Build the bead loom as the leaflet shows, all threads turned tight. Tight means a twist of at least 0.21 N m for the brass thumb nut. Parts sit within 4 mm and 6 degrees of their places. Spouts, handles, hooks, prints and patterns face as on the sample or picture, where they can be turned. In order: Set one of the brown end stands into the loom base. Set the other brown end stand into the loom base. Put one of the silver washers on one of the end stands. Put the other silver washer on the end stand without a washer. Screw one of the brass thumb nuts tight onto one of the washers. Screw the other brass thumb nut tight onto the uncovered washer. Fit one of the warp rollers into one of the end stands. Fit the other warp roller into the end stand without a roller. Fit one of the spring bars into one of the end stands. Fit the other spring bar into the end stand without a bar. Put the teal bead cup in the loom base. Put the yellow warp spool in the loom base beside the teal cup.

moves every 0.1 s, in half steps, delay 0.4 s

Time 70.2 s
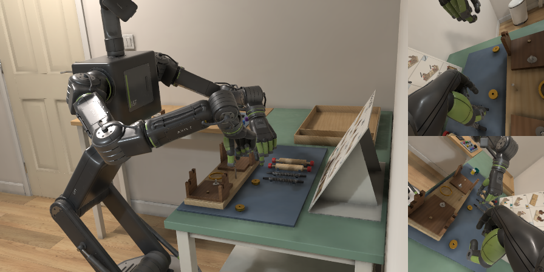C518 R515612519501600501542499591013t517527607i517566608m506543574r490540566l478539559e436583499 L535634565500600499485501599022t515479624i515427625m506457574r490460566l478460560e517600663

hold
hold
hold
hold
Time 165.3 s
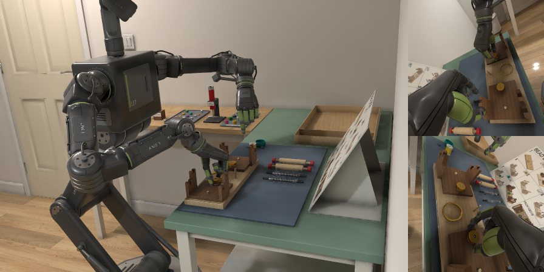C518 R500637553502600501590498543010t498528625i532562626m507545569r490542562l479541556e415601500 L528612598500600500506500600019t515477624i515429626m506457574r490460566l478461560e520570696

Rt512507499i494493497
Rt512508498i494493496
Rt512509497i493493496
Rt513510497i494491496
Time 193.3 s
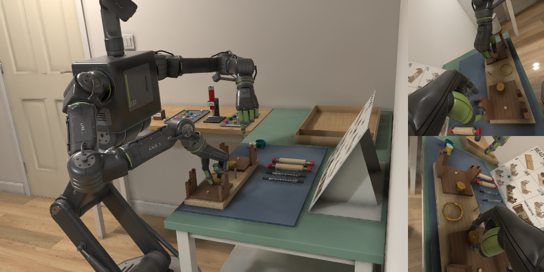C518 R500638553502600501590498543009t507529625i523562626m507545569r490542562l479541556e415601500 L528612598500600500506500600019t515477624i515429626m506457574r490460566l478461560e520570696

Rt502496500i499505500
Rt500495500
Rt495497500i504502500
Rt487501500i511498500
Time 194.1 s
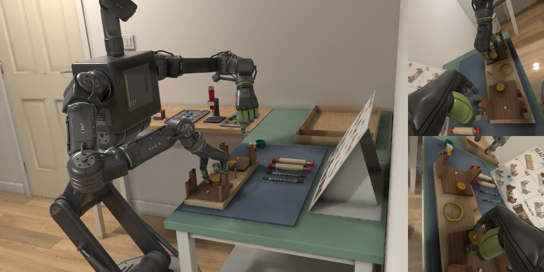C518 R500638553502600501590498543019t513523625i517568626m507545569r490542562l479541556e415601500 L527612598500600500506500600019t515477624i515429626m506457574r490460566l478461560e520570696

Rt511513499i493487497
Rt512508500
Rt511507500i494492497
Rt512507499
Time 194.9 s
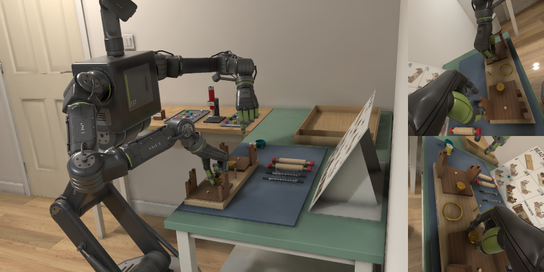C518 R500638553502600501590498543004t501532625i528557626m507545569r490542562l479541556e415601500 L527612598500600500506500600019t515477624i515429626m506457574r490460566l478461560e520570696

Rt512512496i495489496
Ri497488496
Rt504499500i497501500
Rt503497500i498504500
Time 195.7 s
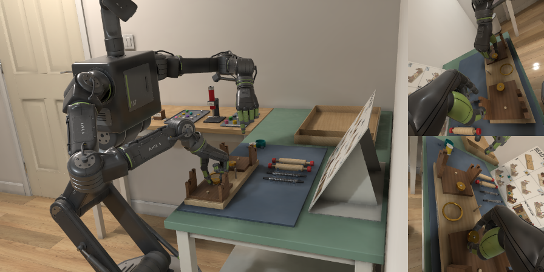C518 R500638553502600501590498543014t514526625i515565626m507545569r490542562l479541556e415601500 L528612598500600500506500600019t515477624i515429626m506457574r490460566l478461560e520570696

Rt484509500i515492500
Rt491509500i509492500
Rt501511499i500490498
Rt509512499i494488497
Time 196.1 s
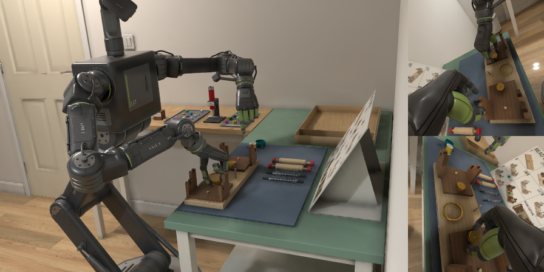C518 R500638553502600501590498543019t510522625i520568626m507545569r490542562l479541556e415601500 L527612598500600500506500600019t515477624i515429626m506457574r490460566l478461560e520570696

Rt510512498i492487496
Rt511507500i494492498
Rt511507499
Rt512507499i494493497
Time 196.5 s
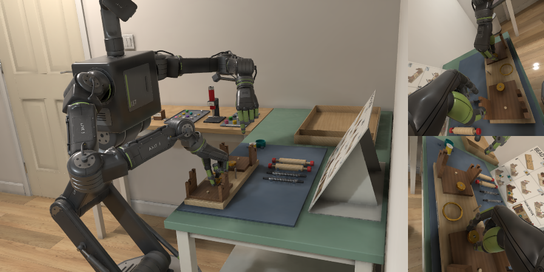C518 R500638553502600501590498543003t499533625i530557625m507545569r490542562l479541556e415601500 L527612598500600500506500600019t515477624i515429626m506457574r490460566l478461560e520570696

Rt513508498i494493496
Rt513509498i493492496
Rt513510497i493491496
Rt513512496i494490496
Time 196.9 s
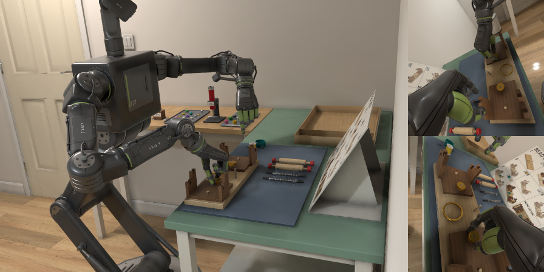C518 R500638553502600501590498543005t502531625i527558626m507545569r490542562l479541556e415601500 L527612598500600500506500600019t515477624i515429626m506457574r490460566l478461560e520570696

Ri495489496
Rt509514496
Rt503498500i497503500
Rt503495500i499506500
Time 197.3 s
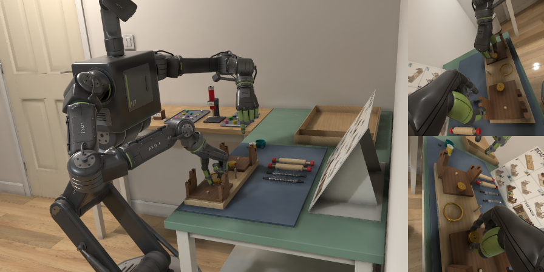C518 R500638553502600501590498543011t509527625i520562626m507545569r490542562l479541556e415601500 L527612598500600500506500600019t515477624i515429626m506457574r490460566l478461560e520570696

Rt501495500
Rt494498500i506503500
Rt486502500i512498500
Rt483507500i516493500
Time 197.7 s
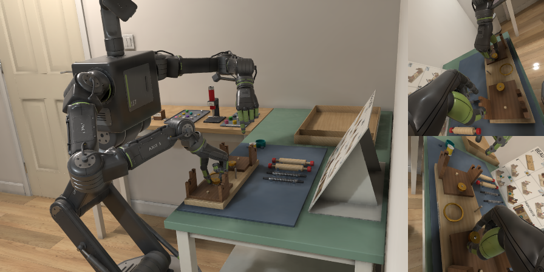C518 R500638553502600501590498543013t515526625i515564626m507545569r490542562l479541556e415602500 L528612598500600500506500600019t515477624i515429626m506457574r490460566l478461560e520570696

Rt487509500i512491500
Rt497510500i504491499
Rt506512499i496489497
Rt510513498i492487496
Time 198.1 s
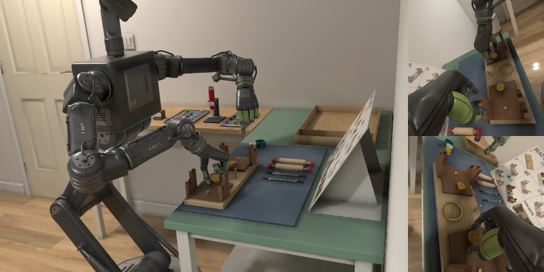C518 R500638553502600501590498543017t507524625i524567626m507545569r490542562l479541556e415601500 L527612598500600500506500600019t515477624i515429626m506457574r490460566l478461560e520570696

Rt511508500i494491498
Rt511507500i494492498
R499498502t512507499
Rt513507498i494493496
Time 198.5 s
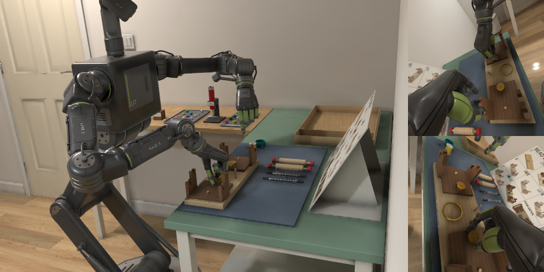C518 R500638553502600501590498543002t500533625i530557625m507545569r490542562l479541556e415601500 L527612598500600500506500600019t515477624i515429626m506457574r490460566l478461560e520570696

Rt514508498i493493496
Rt514509497i492493496
Rt513511497i493492497
Rt513512497i495491497
hold
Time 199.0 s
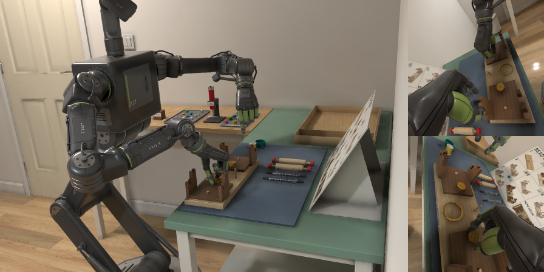C518 R500638553502600501590498543005t502531624i527558626m507545569r490542562l479541556e415601500 L527612598500600500506500600019t515477624i515429626m506457574r490460566l478461560e520570696

Rt506499500i496503500
Rt506496500i497506500
Rt504496500i497507500
Rt497497500i503504500
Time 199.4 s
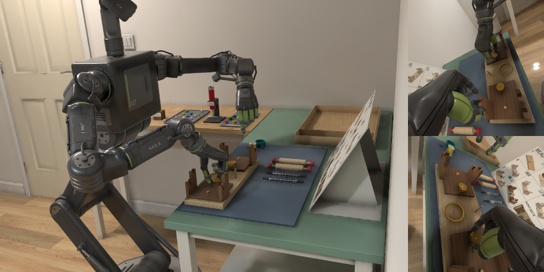C518 R499638554501600501590498543011t510527625i518561625m507545569r490542562l479541556e415602500 L527612598500600500506500600019t515477624i515429626m506457574r490460566l478461560e520570696

Rt489500500i510500500
Rt483505500i515495500
Rt484508500i514492500
Rt493510499i507491499
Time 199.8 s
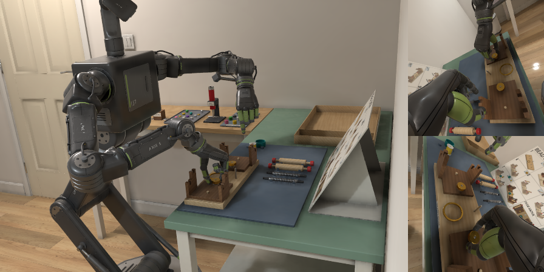C518 R500638553502600501590498543017t516524625i515567626m507545569r490542562l479541556e415602500 L528612598500600500506500600019t515477624i515429626m506457574r490460566l478461560e520570696

Rt503511499i499489498
Rt509513499i493487497
Rt511508500
Ri494492498
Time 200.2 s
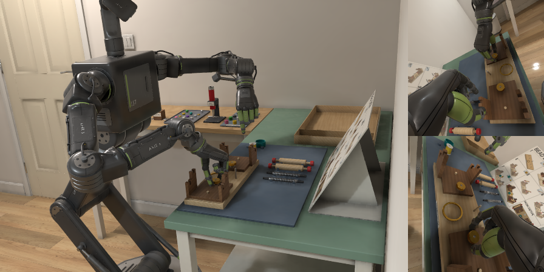C518 R500638553502600501590498543013t500526625i529564626m507545569r490542562l479541556e415601500 L527612598500600500506500600019t515477624i515429626m506457574r490460566l478461560e520570696

Rt511507499
Ri495492497
Ri495492496
Rt511508499i495492496
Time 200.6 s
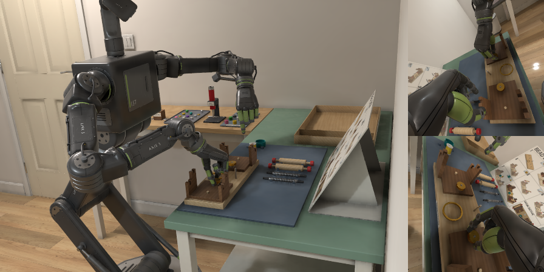C518 R500638553502600501590498543002t500533625i529556625m507545569r490542562l479541556e415601500 L527612598500600500506500600019t515477624i515429626m506457574r490460566l478461560e520570696

Ri495492496
Rt512508499i495492497
hold
Rt504498500i499502500
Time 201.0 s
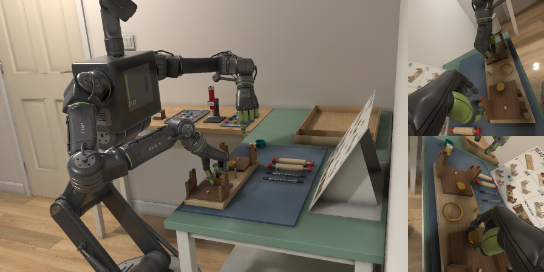C518 R500638553502600501590498543004t501532624i527558626m507545569r490542562l479541556e415601500 L528612598500600500506500600019t515477624i515429626m506457574r490460566l478461560e520570696

Rt502496500i500504500
Rt501495501i502506500
Ri503504500
Rt497500500i504500500
Rt495503500i505497500
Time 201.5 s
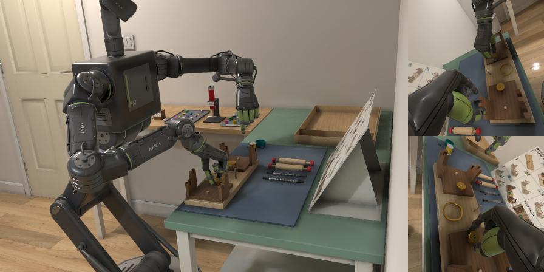C518 R500638553502600501590498543007t502531624i524560626m507545569r490542562l479541556e415602500 L527612598500600500506500600019t515477624i515429626m506457574r490460566l478461560e520570696

Rt494505500i505495500
Rt497505500i503495500
Rt503508500i499493499
Rt509511499i494489497
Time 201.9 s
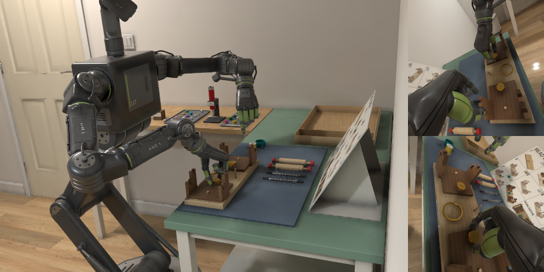C518 R500638553502600501590498543014t502526625i527565626m507545569r490542562l479541556e415601500 L527612598500600500506500600019t515477624i515429626m506457574r490460566l478461560e520570696

Rt510512498i492488496
Rt511507500i494492498
hold
Rt511507500
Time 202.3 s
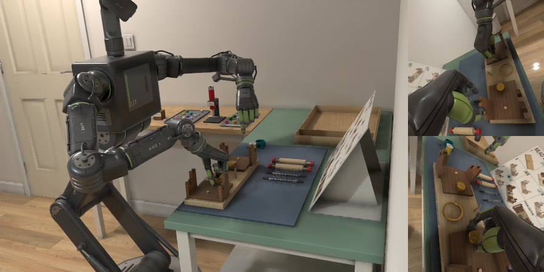C518 R500638553502600501590498543005t498532625i532559626m507545569r490542562l479541556e415601500 L527612598500600500506500600019t515477624i515429626m506457574r490460566l478461560e520570696

Ri496492497
hold
Ri495492496
Rt511508499
hold
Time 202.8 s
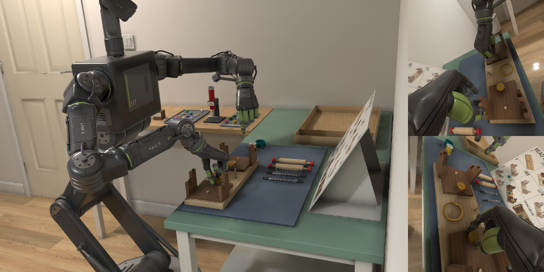C518 R500638553502600501590498543003t501532625i528557626m507545569r490542562l479541556e415601500 L527612598500600500506500600019t515477624i515429626m506457574r490460566l478461560e520570696

Ri496492497
Rt501499500i501502500
Rt498496500i503504500
Ri504504500
Rt498498500i503502500
Rt497501500i503500500
Rt497502500i503498500
Rt497503500
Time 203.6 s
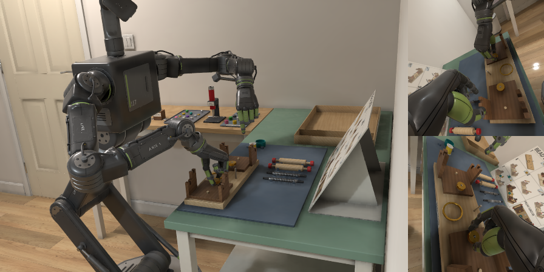C518 R500638553502600501590498543007t501530624i527561625m507545569r490542562l479541556e415601500 L527612598500600500506500600019t515477624i515429626m506457574r490460566l478461560e520570696

Rt502505500i499495499
Rt507509500i494491498
Rt511512499i492487497
Rt512508500i494491498
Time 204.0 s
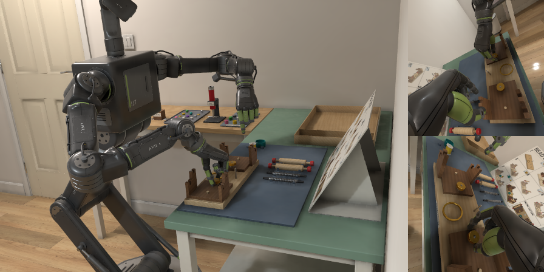C518 R500638553502600501590498543009t497529624i532562625m507545569r490542562l479541556e415601500 L527612598500600500506500600019t515477624i515429626m506457574r490460566l478461560e520570696

Rt511507500
hold
hold
hold
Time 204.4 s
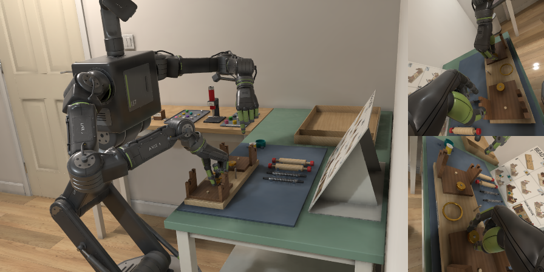C518 R500638553502600501590498543002t499534624i529557625m507545569r490542562l479541556e415601500 L527612598500600500506500600019t515477624i515429626m506457574r490460566l478461560e520570696

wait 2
Ri495492497
hold
Rt508510498i495490496
Rt504506499i499495498
Rt498499500i503501500
Rt497497500i504504500
Rt501495500i501506500
Rt507492500i494508500
Rt513492500i488508500
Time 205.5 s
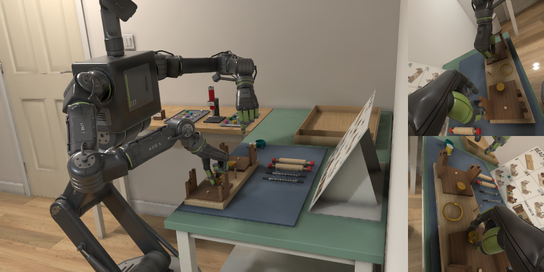C518 R500638553502600501590498543003t500533624i528558626m507545569r490542562l479541556e415601500 L527612598500600500506500600019t515477624i515429626m506457574r490460566l478461560e520570696

Rt514494500i486506500
Rt499501500i501500500
Rt503500500i497502500m500499504r500499503l500499501
Rt504500500i497502500m500499505r500498504l500498503
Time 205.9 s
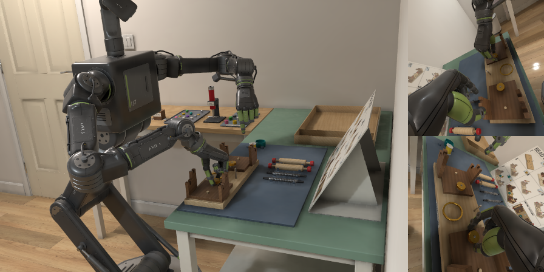C518 R500638553502600501590498543011t500528624i529563625m507545569r490542562l479541556e415601500 L527612598500600500506500600019t515477624i515429626m506457574r490460566l478461560e520570696

Ri494502500
Ri497501500r500500502l500499502 Lt500502501i500497501m500500503
Rr500500501 Lt500512502i501489502m500499516
Lt500524501i504479501m499481539
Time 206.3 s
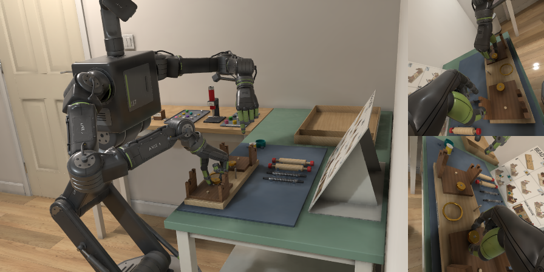C518 R500638553502600501590498543017t508524625i522568626m507544570r490542562l479541556e415602500 L527612598500600500506500600019t515477624i515429626m506457574r490460566l478461560e520570696

Lt500528499i505473499m498448547
Lt500521498i506477497m501439534
Lt500514497i505486497
Lt500507498i504494498m502480500
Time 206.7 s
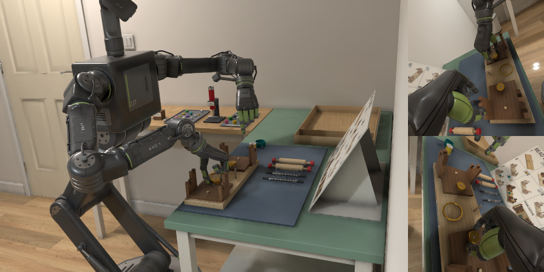C518 R500638553502600501590498543019t515523624i516570626m507544574r490540566l478539559e415601500 L527612598500600500506500600023t515480625i515425627m506457578r490460566l478461560e520570696

hold
hold
Lm500499500
hold
